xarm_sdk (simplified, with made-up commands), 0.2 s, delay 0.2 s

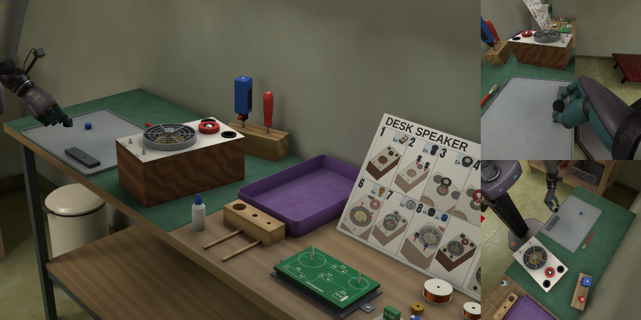R 404 138 108, 58 -11 -80, -18 -98 0, 12, tips 15 28 124, 15 65 125, 7 44 64, -10 42 57, -22 41 53. Base. Camera -424 -1495 821, 62 66 -43, 73 -68 1
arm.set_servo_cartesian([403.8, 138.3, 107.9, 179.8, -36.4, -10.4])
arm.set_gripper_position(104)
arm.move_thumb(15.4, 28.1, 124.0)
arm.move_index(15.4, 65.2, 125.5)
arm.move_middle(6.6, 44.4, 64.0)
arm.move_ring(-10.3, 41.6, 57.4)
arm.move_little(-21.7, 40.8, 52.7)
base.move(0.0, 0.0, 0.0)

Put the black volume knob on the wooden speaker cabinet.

arm.set_servo_cartesian([408.5, 32.3, 138.2, 179.9, -36.6, -18.9])
arm.set_gripper_position(0)
arm.move_thumb(16.2, 35.8, 122.3)
arm.move_index(16.4, 57.5, 123.5)
arm.move_middle(6.6, 44.6, 64.0)
arm.move_ring(-9.7, 41.2, 57.7)
arm.move_little(-21.3, 40.8, 52.6)
base.move(-0.1, -0.1, 0.0)
